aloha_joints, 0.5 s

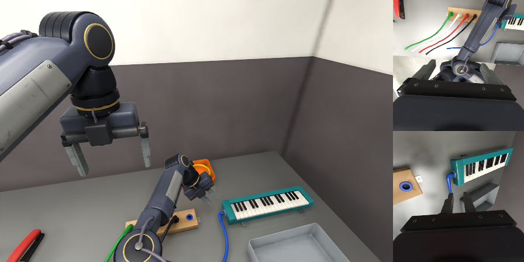R joints -51 97 -98 74 -135 -84 163, 526 -188 999, -16 -57 -80, 1 -82 58, 24. L joints -41 19 1 59 -17 115 37, 370 76 1377, 0 0 -100, 0 -100 0, 110. Torso joints 592. Base. Camera 61 -19 1628, 83 -19 -53, -22 -98 0
[-0.720, 0.325, 0.018, 1.032, -0.291, 2.010, 0.643, 1.00, -0.887, 1.701, -1.714, 1.286, -2.361, -1.472, 2.839, 0.21, 0.592, 0.000, 0.000, 0.000]

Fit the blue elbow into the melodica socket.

[-0.720, 0.325, 0.018, 1.033, -0.291, 2.008, 0.643, 1.00, -0.884, 1.695, -1.727, 1.272, -2.365, -1.492, 2.837, 0.21, 0.592, 0.000, 0.000, 0.000]
